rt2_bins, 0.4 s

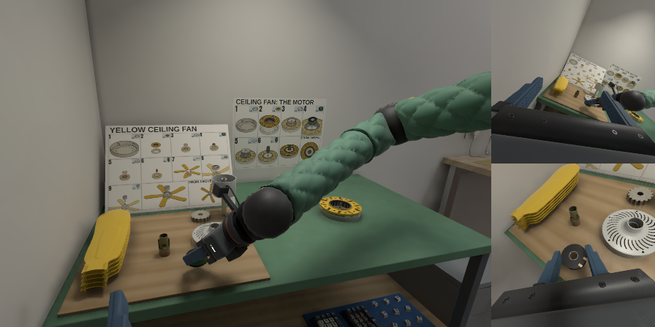R 691 -1 64, 73 20 -65, 27 -96 0, 45. L 508 285 213, 91 -41 8, -42 -89 20, 110. Base. Camera 277 292 416, 66 -69 -29, -72 -69 3

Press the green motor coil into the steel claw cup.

0 124 98 144 128 128 128 188 128 128 128 128 128 128 0 128 128 128
